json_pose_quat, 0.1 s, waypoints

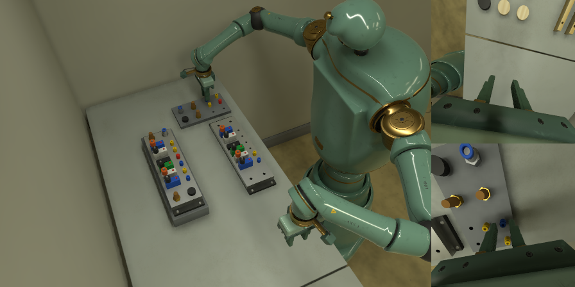R 473 -443 847, 0 0 -100, 11 -99 0, 26. L 424 367 982, 0 0 -100, 99 11 0, 36. Camera 722 759 1920, -15 -64 -75, -96 28 -5
{"right": {"position": [0.473, -0.443, 0.847], "rotation": [0.001, -0.999, -0.055, -0.002], "gripper": 0.026}, "left": {"position": [0.424, 0.367, 0.982], "rotation": [0.000, -0.666, -0.746, -0.001], "gripper": 0.036}}

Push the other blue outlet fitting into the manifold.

{"right": {"position": [0.473, -0.443, 0.835], "rotation": [0.001, -0.999, -0.054, 0.000]}, "left": {"position": [0.425, 0.367, 0.982], "rotation": [0.000, -0.661, -0.750, 0.001]}}
